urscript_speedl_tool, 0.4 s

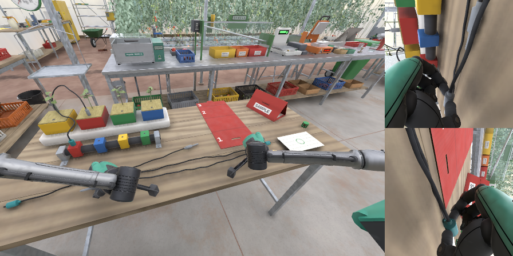R 287 449 397, 72 66 21, -27 0 96, 5, tips 18 33 106, 18 60 108, 7 45 63, -10 43 56, -22 42 51. L -299 450 235, -71 67 -20, 27 0 -96, 3, tips 18 -34 106, 18 -58 108, 6 -45 63, -10 -42 56, -22 -41 51. Base. Head -16 35. Camera 1349, 1 64 77, 100 -2 0

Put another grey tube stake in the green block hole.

speedl(in_tool([-0.025, 0.001, -0.023, -0.01, 0.06, 0.01]), a=5) # right
rq_move(255) # right
set_thumb([0.000, 0.000, 0.000]) # right
set_index([0.000, 0.000, 0.000]) # right
set_middle([0.000, 0.000, 0.000]) # right
set_ring([0.000, 0.000, 0.000]) # right
set_little([0.000, 0.000, 0.000]) # right
speedl(in_tool([-0.027, -0.001, -0.023, 0.02, 0.06, -0.05]), a=5) # left
rq_move(255) # left
set_thumb([0.000, 0.000, 0.000]) # left
set_index([0.000, 0.000, 0.000]) # left
set_middle([0.000, 0.000, 0.000]) # left
set_ring([0.000, 0.000, 0.000]) # left
set_little([0.000, 0.000, 0.000]) # left
set_base([0.000, 0.000, 0.000])
set_head([0.00, 0.00])
